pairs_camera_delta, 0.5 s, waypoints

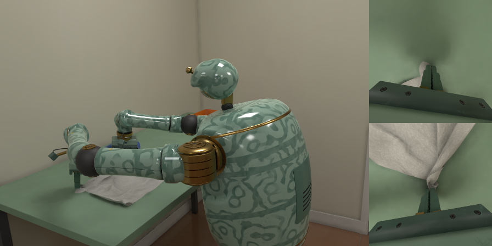R -277 179 1499, -9 94 34, -97 0 -25, 2. L -417 240 1279, -9 94 33, -23 -34 91, 2. Base. Camera 548, -5 -97 -24

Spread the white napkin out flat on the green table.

R: position x=+0 y=+3 z=+0 grip=+37 | L: position x=+0 y=+2 z=+1 rotation rx=+0.0 ry=-0.5 rz=-0.1 grip=+37 | base forward=+0 left=+0 turn_left=+0.0
